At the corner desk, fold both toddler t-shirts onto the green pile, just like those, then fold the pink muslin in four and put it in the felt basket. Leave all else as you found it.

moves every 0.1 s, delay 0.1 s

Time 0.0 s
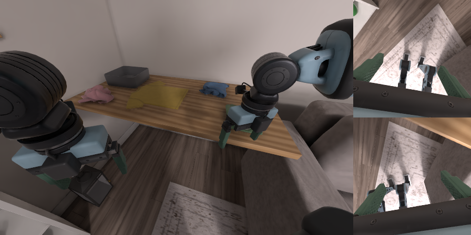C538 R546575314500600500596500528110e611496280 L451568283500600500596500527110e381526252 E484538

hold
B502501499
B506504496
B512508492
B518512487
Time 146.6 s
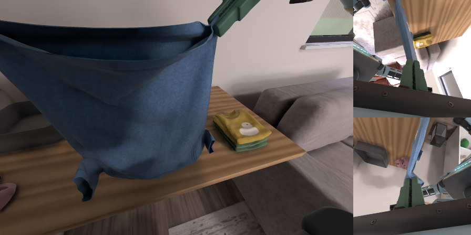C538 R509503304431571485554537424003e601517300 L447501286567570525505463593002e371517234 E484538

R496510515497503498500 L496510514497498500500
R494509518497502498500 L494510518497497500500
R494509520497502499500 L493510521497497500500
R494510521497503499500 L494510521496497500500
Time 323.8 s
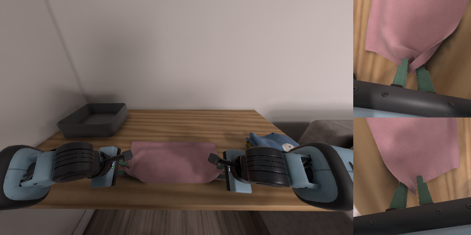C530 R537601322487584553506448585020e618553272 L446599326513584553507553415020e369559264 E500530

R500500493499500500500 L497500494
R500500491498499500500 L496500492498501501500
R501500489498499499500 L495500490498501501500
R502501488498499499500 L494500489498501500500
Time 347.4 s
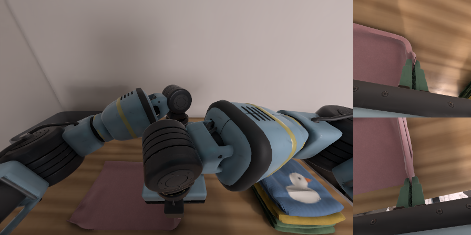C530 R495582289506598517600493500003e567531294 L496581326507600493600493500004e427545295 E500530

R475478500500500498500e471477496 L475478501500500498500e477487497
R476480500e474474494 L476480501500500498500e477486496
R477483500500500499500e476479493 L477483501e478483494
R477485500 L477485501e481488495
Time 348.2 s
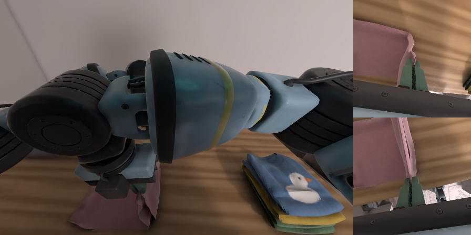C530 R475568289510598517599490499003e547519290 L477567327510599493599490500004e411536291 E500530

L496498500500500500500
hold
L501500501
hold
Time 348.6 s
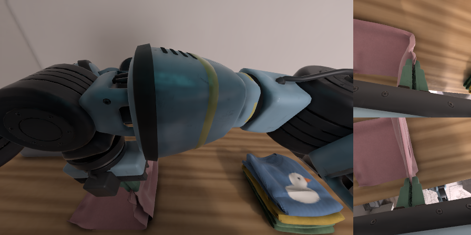C530 R473567290510598517600490499003e544518289 L475566327510599493599490501004e407534290 E500530

hold
hold
hold
hold
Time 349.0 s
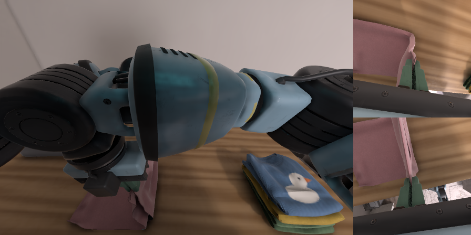C530 R473567290510598517600490499003e544518289 L475566327510599493599490501004e408534290 E500530

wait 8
R501500500 L501500500 B500501500
R503500500 L503500500 B500502500
R504500500 L504500501 B500504500
R505500500 L505500501 B500506500
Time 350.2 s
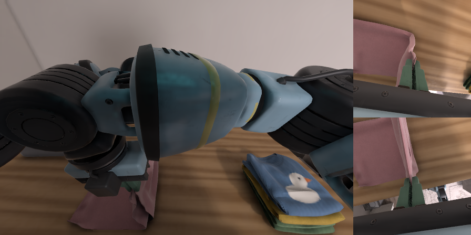C530 R474567290510598517600490500003e544518289 L475566327510599493599490501004e408534290 E500530

R506500500 L506500500 B500507500
R508500500 L508500500 B500508500
R510500500 L510500500 B500509500
R511500500 L511500500 B500510500
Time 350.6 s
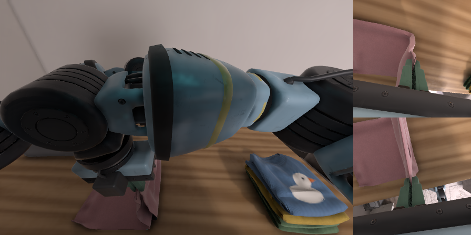C530 R476567290510598517600490500003e547518290 L478566327510599493599490501004e411534291 E500530

R511500500 L511500500 B500511500
R512500499500500499500 L512500500 B500512500
R513499500 L513499500 B500513500
R514500500 L515500500 B500514500
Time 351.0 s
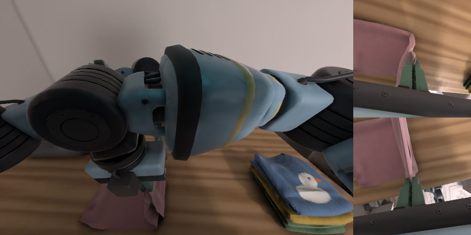C530 R481567290510598517599490500003e552519290 L483566327510599493599490501004e415534292 E500530

R515500500 L515500501 B500515500
R516500500 L515500501 B500516500
R516500500 L515500500 B500516500
R516500500 L516500500 B500516500
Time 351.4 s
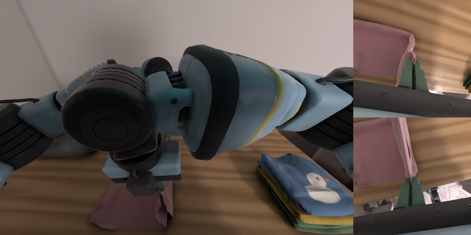C530 R488567290510598517599490500003e558519291 L489566327510599493599490501004e421534293 E500530

R516500500 L517500500 B500517500
R517500500 L517500500 B500517500
R516500500 L516500500e514494500 B500517500
R517500499 L517500500e515495500 B500517500
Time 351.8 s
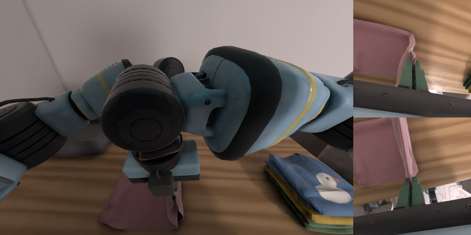C530 R495567290510598517599490500003e565520291 L497566327510599493599490501004e427533294 E500530

R517500500 L517499500 B500516500
R516500500e518498497 L516500500 B500516500
R516500500 L516500501 B500516500
R515500500 L515500500501500500500 B500515500
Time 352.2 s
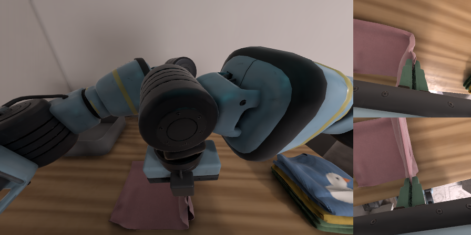C530 R503567290510598517599490500003e573520290 L505566327510599492599490501004e435532294 E500530

R514500500 L514500500 B500514500
R514499500 L514500501 B500513500
R513500500 L513500500 B500513500
R511500500 L511500500 B500512500
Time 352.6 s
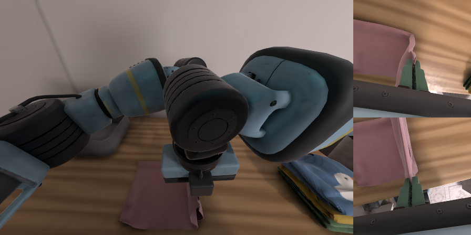C530 R509567290510598517599490500003e579520289 L510566327510599493599490501004e440531293 E500530

R510500500 L510500500 B500511500
R510500500 L510500500 B500509500
R509500500 L509500500 B500508500
R507500500 L507500500 B500507500
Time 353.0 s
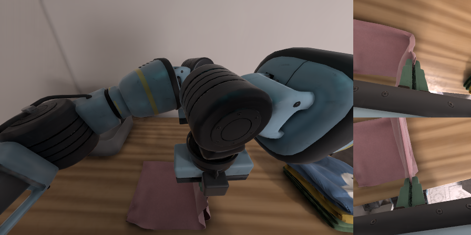C530 R513567290510598517599489500003e584521288 L515566327510599493599490501004e445531293 E500530

R506500500 L506500500 B500506500
R504500500 L504499501 B500505500
R503500500 L503499501
L502500500 B500501500
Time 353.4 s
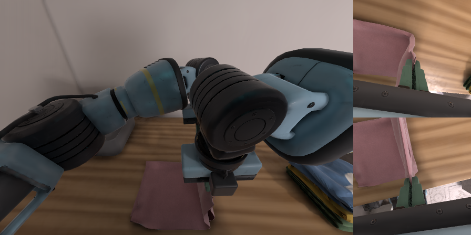C530 R516567290511598517599489500003e586522287 L518566327510599493599490501004e448531292 E500530

hold
R501500500
hold
hold
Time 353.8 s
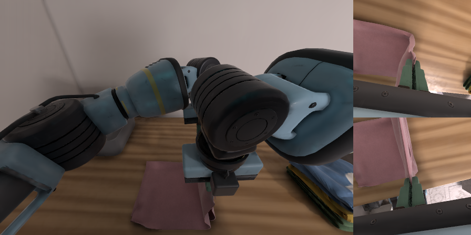C530 R516567290511598517599489500003e587522287 L518566327510599493599490501004e449531292 E500530

hold
hold
hold
R491505500500500498500e489494502 L490505500500500498500
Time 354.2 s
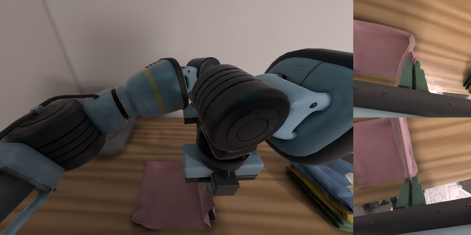C530 R516567290511598517599489500003e587522287 L518566327510599493599490501004e449531292 E500530

R482510500500500497500e478488503 L480510501500500497500
R477513501500500496500e472489504 L475513502500500496500
R478513501500501496500e472497506 L477514501500500496500
R480514500500501497500 L478515501499500496500
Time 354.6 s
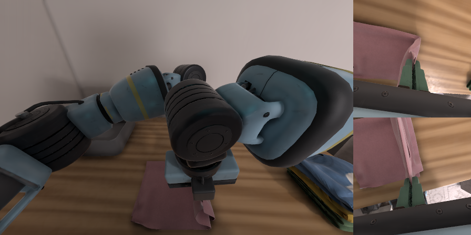C530 R509571290515597517599484499003e579518288 L510570327515599494599485501004e439534294 E500530

R479515500501500497500 L478515501499500496500
R478517501501500497500 L478517501500500496500
R478519501500500497500 L478519501500500496500
R479520501500500497500 L478521501500500497500
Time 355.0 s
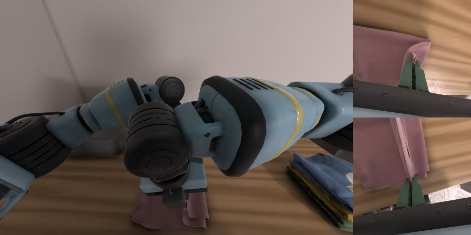C530 R500578290520596518598480498003e566520291 L500577328520598493598480501004e426541295 E500530

R479521501500500497500 L479521502500500497500
R480520501500500497500 L480520501500500497500
R481519501500500497500 L481519501500500497500
R482517501 L483517501500500498500e480508494
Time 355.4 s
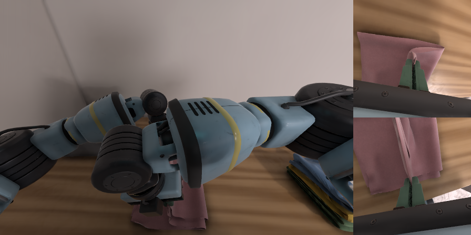C530 R491587291525595517597475498003e554525293 L491586328525597493597475501004e414548293 E500530

R484515500500500499500 L484516501
R485515500 L485515500500500499500
R486515501500501499500 L485515500
R486513501 L486513501500500499500
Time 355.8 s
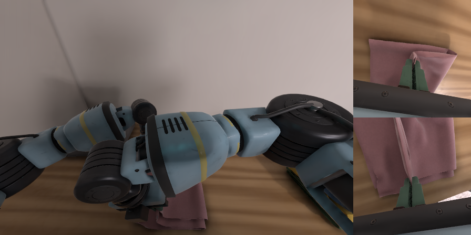C530 R483595291527595517596473498003e543530292 L484594329527596494596473501004e405553290 E500530

R487512500500500499500 L487512501499500499500
R489512500 L489511501500500498500
R490510500500500499500 L490511500
R494506500 L494506500
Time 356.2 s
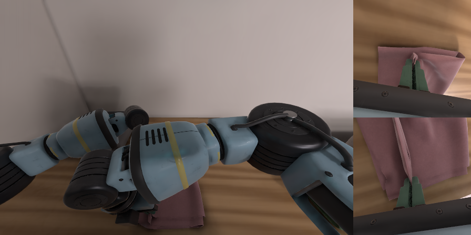C530 R479600291528594517596472498003e539533292 L479598329529595493596471501004e402556288 E500530

hold
hold
R500500500
hold
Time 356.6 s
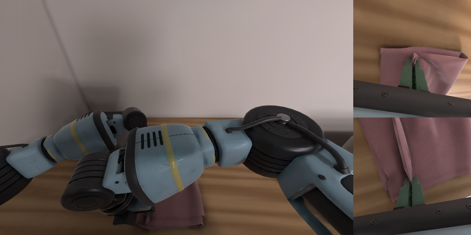C530 R478601291529594517596471498003e537534292 L478599329529595494596471501004e400557288 E500530

hold
hold
R500499499
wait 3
R499501500500500502500 L498502501500500502500
R498502500500500503500 L495502501500500504500
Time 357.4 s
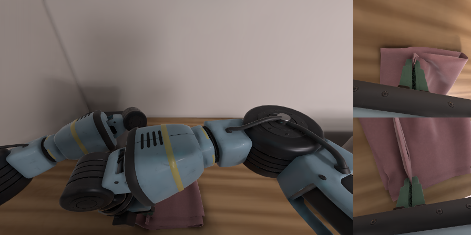C530 R478600291529594517596471498003e537534292 L478599329529595494596471501004e400557288 E500530

R499502500500499504500 L494502501500500505500
R498502500500499505510 L494502501500500505510
R497502500500500506508 L495502500500500506508
R497501500500500507511 L496501499500500507512
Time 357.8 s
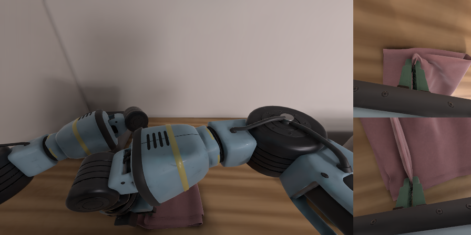C530 R477601291523596517597477499012e539535292 L476600329523597494597477501011e401556288 E500530

R497501500500499507500 L497500498501500507500
R496501500500499507519 L497501498501500507518
R495501500500500507500 L496501498501500507500
R495501501500500506500 L495500498501500506500
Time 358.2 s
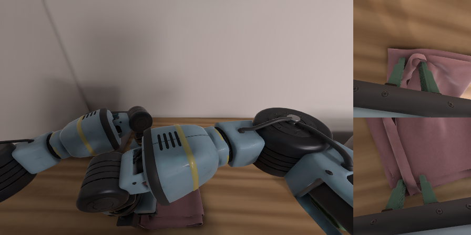C530 R475602291513598517599487499034e543536293 L474600329513599494599487501034e403554289 E500530

R493501500500499504500 L493500498500500504500
R491500500500499503500 L491500499
R489500500500500502500 L489500500
R488500500 L487500500
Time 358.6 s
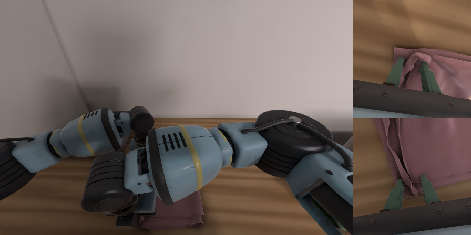C530 R472602291506598517600494500034e544537294 L471600328507600495600493501034e403553289 E500530

R486500500500500501500 L485501500
R485500500500500502500 L484500500e488497495
R486500500500500502500 L485500500e487496494
R487500500500500502500 L485500500
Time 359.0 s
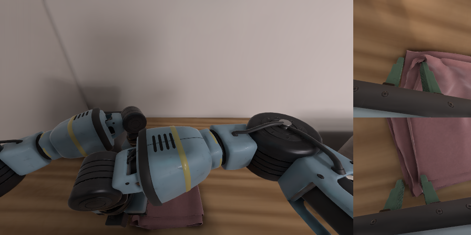C530 R466602291504598517600496500034e540538293 L465600328507600495600493501034e398552287 E500530

R487500500 L486500499
R489500500500500502500 L488500499
R492500500 L491500500
R495500500500499502503 L494500500500500500503
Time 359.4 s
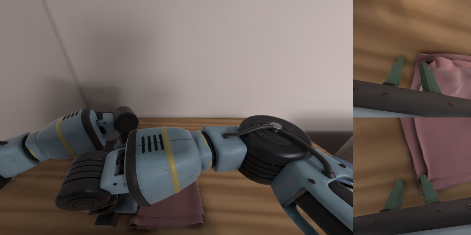C530 R461602291501599517600499500034e536539292 L459600328507600495600493501034e394552285 E500530

R498497499501499503500 L496497500501500501500
R501494499501500503500 L498494500501500502504
R503488499501500503500 L499489499501500503500
R504484499501500503505 L499484499502500502500
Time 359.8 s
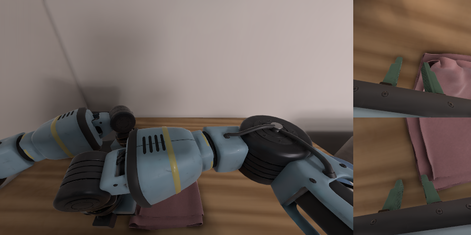C530 R460601291498598518600502500037e537539292 L457599328506600496600494501040e393551284 E500530

R506480499502500503500 L499480499502500502500
R507477498502500504503 L499478498501500503505
R509475498501499504500 L500476499502500502500
R509476498501499503500e515486500 L500477499502500502500e500495500
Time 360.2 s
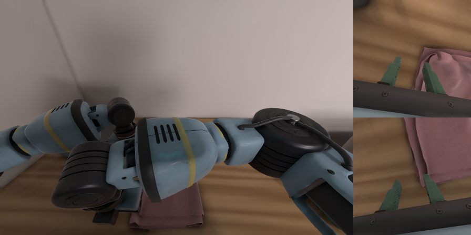C530 R462592290492598520600508501045e542535293 L457591327502600498600498500045e393547285 E500530

R506485499 L499485499e501488500
L500495500e501490500
hold
hold
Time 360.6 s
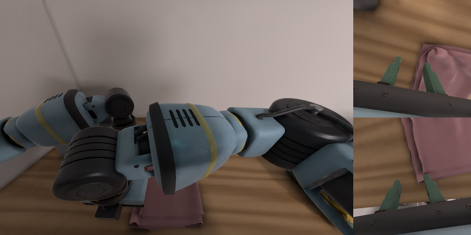C530 R465586290490597521599510502045e546531293 L457585327500600500600500500045e393543285 E500530

hold
hold
R513498501499500500503 L515498501499500500503
R526496502499500499505 L530496502499500500506
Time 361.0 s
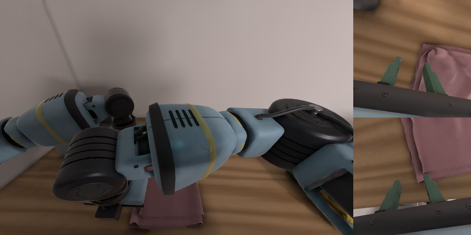C530 R465586290490597521599510502045e546531293 L457585327500600500600500501046e394543285 E500530

R532496503499500499500 L537495502499500500500
R530497502499500499503 L534496502499500500500
R528498501499500498500 L532497502499500500500
R528498502499500498500 L531498503499500500505
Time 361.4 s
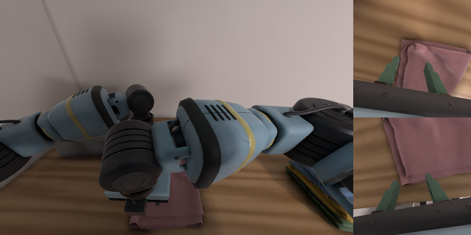C530 R478584291491598519600509501053e557531294 L472583328500600498600500500051e405542290 E500530

R527499502499501498500 L531499503499500500500e528494507
R526500502499501498505e524497498 L530499502499500500500
R525500502 L529499501499500500500
R525500502499500499500 L528500501499500500500
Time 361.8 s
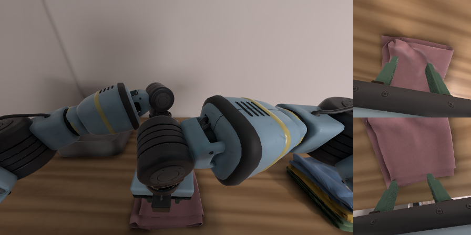C530 R490584292494598518600506501058e568530294 L485582329500600496600500500056e418540293 E500530

R523501502499500498500 L527502502499500500500
R522503501499500498500 L525504502499500500503
R521506501498500498500 L524506501
R521509502498500498500 L524508501
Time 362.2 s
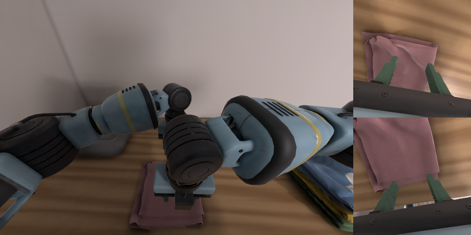C530 R501585292496599516600504501058e580532292 L498583329500600494600500500059e432541295 E500530

R520511502499500498500 L523510502
R519512502499500498500 L522512502
R518513502499500498500e515505496 L521514501
R517514501499500498500e514504496 L519514501499500500500e519504497
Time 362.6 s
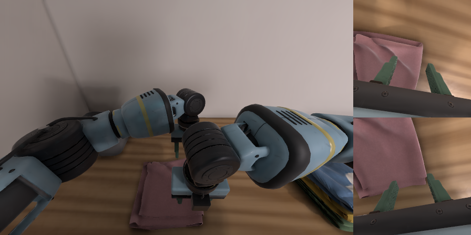C530 R508589293499599515600501501058e585534291 L507588330500600494600500500059e440543295 E500530

R510508501 L511509500
R503503500 L504502500
hold
hold
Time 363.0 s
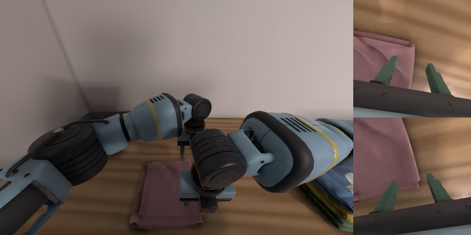C530 R512593293500599514600500501058e589536290 L511591330500600492600500500059e446544294 E500530

R501504500 L499504501501499500500
R501509501499499500500 L498509501
R500512501499498501500 L498512501501498501500
R500512501499497501500 L498512501500497501500
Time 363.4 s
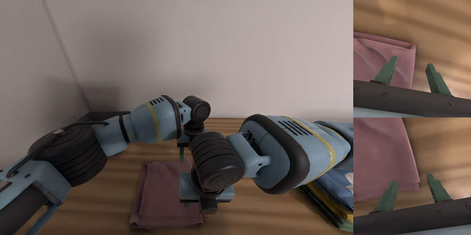C530 R512595293500599513600500502058e589537290 L510594330500600494600501502059e445545294 E500530

R500512500499497501500 L498512500500498501500
R500511500499498501500 L497512501501498501500
R500511500499498500500 L497511501501498501500
R500511501499497500500 L497511501500498501500
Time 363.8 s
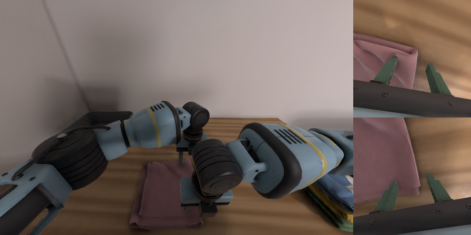C530 R512600293498599512600502505058e590541290 L509599331498600494600502505059e444548294 E500530

R500512501499497501500 L498512501500498501500
R501511501 L498511501501498501500
R500507500500499500500 L499506500501498501500
L499502500
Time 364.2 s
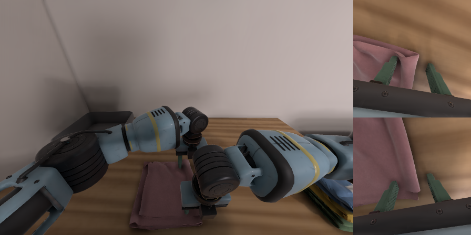C530 R512605294496599510600503509058e591544290 L508603331497600495600504508059e444550295 E500530

R500502500500500500500
hold
hold
L500502500
L500503500
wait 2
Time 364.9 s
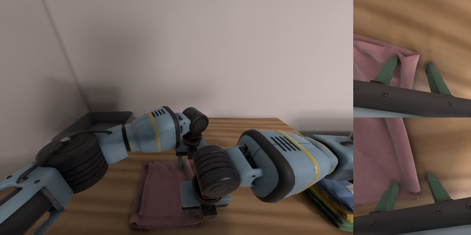C530 R512605294496599511600503509058e591544290 L508603331496600495600504509059e444550295 E500530

R499502500500500499495 L498503500499500500495
R498502500500500499490 L497503500499500500490
R497502500 L496503500
R498502500500500500495 L498503500500500500495
R497502500 L497503500
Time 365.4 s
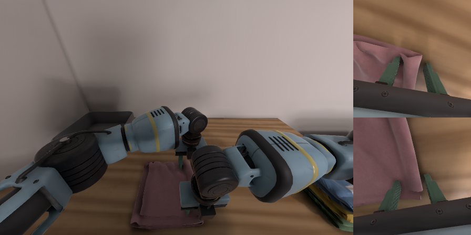C530 R511605294496599511600503509048e590544290 L508603331496600495600504509048e444550295 E500530

R498503500499500499496 L497503500500500499495
R497502500 L497503500
R497502500500500500492 L497503500499500500495
R497503500 L497503500
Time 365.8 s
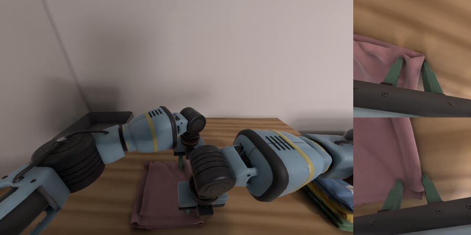C530 R510604294496599510600503509039e589544291 L507603331497600495600504509038e442551295 E500530

R498503500500500499496 L497503500500500500493
R497502500 L496504500
R497503499500500500493 L496504500500500499495
R497503499500500500500 L496504500
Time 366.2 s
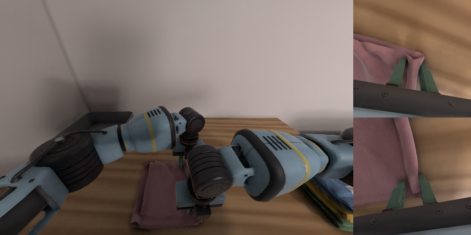C530 R509604294496599511600503509028e588545291 L505603331496600495599504509027e441551295 E500530

R497503499 L497504500
hold
hold
L498504501
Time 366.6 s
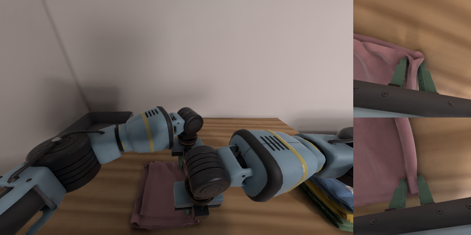C530 R508604294496599511600503509023e587545291 L505603331497600495600503509023e439551295 E500530

hold
R499503500499500500490 L498504501499500501490
R498503499499500500490 L497504501499500501490
R497503499500500500493 L496504500500500500492e494498500
R496503499 L495504500
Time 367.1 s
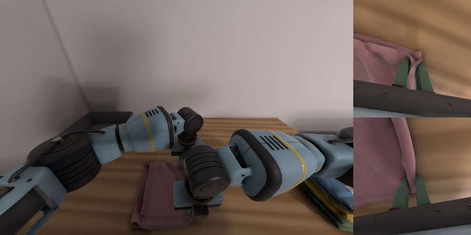C530 R508604294496599511600503509014e587545292 L504603331496600495600504509016e440551295 E500530

R496503500500500499494 L495504501500500500492
R497503500499500499494e497497501 L497505501500500500495
R498503499499500500494
R499503499
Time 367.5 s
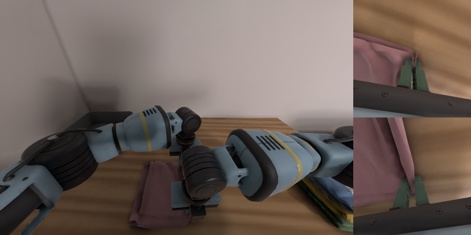C530 R506605294497599511600502509012e585544292 L503603331497600495600504509005e438550295 E500530

L498505500
hold
L499505501499500500490
hold
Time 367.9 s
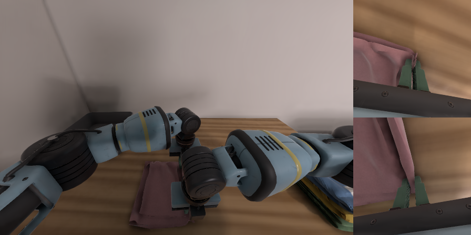C530 R506605294496599511600503509012e585544292 L503603331497600495600504509004e438550295 E500530

hold
R499501499 L499503500
R499500499 L499502500
L499501501
hold
